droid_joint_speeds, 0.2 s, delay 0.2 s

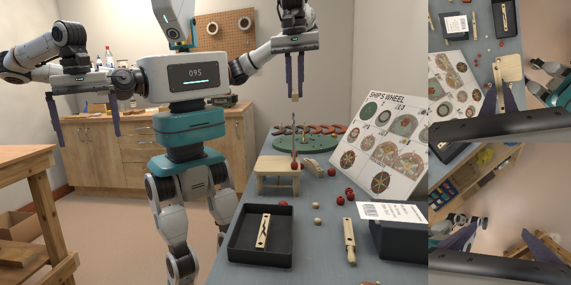R joints 27 106 -6 127 -65 99 -146, 285 -390 246, 0 0 -100, 0 -100 0, 128. L joints 123 34 -102 89 -63 98 9, 464 172 299, 0 1 -100, -70 -71 0, 17. Torso joints 364. Base. Camera 1090 -437 392, -86 44 -25, 48 87 -9

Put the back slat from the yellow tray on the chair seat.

[0.02, 0.00, -0.03, 0.00, 0.00, 0.00, -0.01, 0.00, -0.10, 0.02, -0.04, 0.09, -0.08, -0.12, 0.05, 1.00, 0.000, 0.000, 0.000, 0.00]
